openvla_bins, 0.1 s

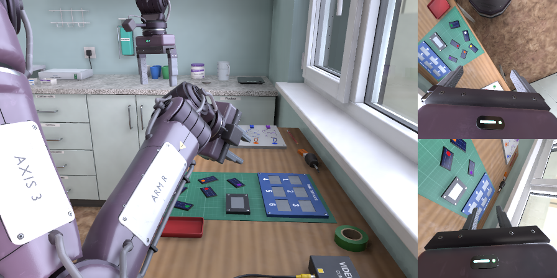R 70 22 705, 55 37 75, 36 -91 19, 41. L -141 -161 895, 3 96 28, -76 -15 63, 110. Camera 417, 0 -94 -33

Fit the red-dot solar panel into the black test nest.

123 134 141 119 134 145 94 128 128 128 128 128 128 255
